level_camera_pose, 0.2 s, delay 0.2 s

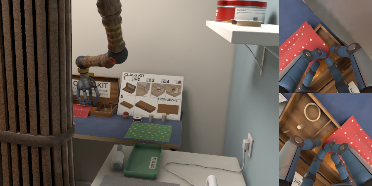R -308 602 1985, 16 98 9, -98 15 16, 47, tips 0 -30 179, 9 0 178, 0 37 179, -10 0 178. L -507 602 2016, -12 98 13, -98 -14 15, 47, tips 0 29 179, 10 0 178, 0 -37 179, -10 0 178. Base. Camera 673, 1 25 97, 100 -4 0
R423650746516598509402515516047t500500500i500500500m500500500r500500500 L373650754488598513402486515047t500500500i500500500m500500500r500500500 B500500500

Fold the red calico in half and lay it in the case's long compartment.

R425657757516598513402514516048t500501500i495500498m501499499r505500498 L375656765488598518402486515047t500501499i496500498m500501500r505500498
